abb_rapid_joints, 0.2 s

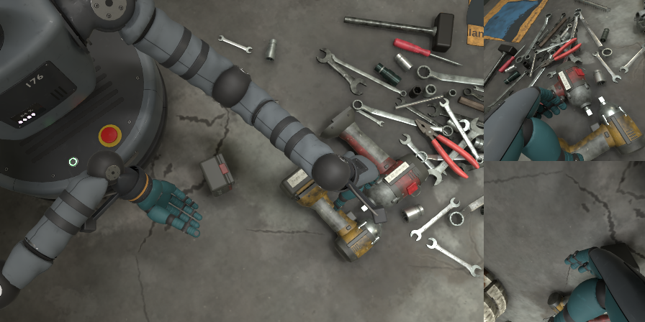R joints 71 14 -100 119 25 -85 -90, 417 67 202, 91 35 -20, -19 -7 -98, 96, tips 15 -12 123, 21 106 124, 4 106 125, -13 107 121, -28 105 102. L joints 45 23 -6 65 -1 -95 87, 557 379 160, 24 -23 -94, 2 -97 24, 72, tips 15 -3 124, 21 -91 125, 4 -90 125, -12 -91 122, -28 -92 108. Torso joints 18. Camera 512 130 1114, -16 11 -98, 60 80 -1
T_ROB_R: MoveAbsJ [70.7,13.7,-99.8,118.6,25.0,-84.8,-90.4], vmax, fine, tool0;
T_ROB_R: g_MoveTo 96.0;
T_ROB_R: Set_thumb [14.8,-12.4,122.7];
T_ROB_R: Set_index [21.2,105.8,123.9];
T_ROB_R: Set_middle [4.3,106.4,125.1];
T_ROB_R: Set_ring [-12.7,106.6,121.4];
T_ROB_R: Set_little [-28.1,104.7,102.0];
T_ROB_L: MoveAbsJ [45.4,23.5,-6.1,64.7,-0.8,-95.5,87.0], vmax, fine, tool0;
T_ROB_L: g_MoveTo 72.0;
T_ROB_L: Set_thumb [14.8,-3.5,124.5];
T_ROB_L: Set_index [21.2,-90.7,125.2];
T_ROB_L: Set_middle [4.2,-90.1,125.0];
T_ROB_L: Set_ring [-12.1,-91.1,121.9];
T_ROB_L: Set_little [-27.8,-92.2,108.1];
Set_torso [18.2];

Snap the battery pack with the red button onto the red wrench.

T_ROB_R: MoveAbsJ [70.7,14.9,-95.0,118.9,34.7,-82.1,-91.8], vmax, fine, tool0;
T_ROB_R: Set_thumb [14.9,-12.3,122.7];
T_ROB_R: Set_index [21.1,105.8,123.9];
T_ROB_R: Set_middle [4.3,105.3,125.1];
T_ROB_R: Set_ring [-12.7,107.3,121.4];
T_ROB_R: Set_little [-28.0,105.0,102.1];
T_ROB_L: MoveAbsJ [43.2,26.0,-3.9,69.1,0.7,-96.3,85.4], vmax, fine, tool0;
T_ROB_L: g_MoveTo 72.2;
T_ROB_L: Set_thumb [14.7,-3.5,124.2];
T_ROB_L: Set_index [21.3,-91.1,125.2];
T_ROB_L: Set_middle [4.2,-90.0,125.0];
T_ROB_L: Set_ring [-12.1,-91.3,121.9];
T_ROB_L: Set_little [-27.7,-92.2,108.1];
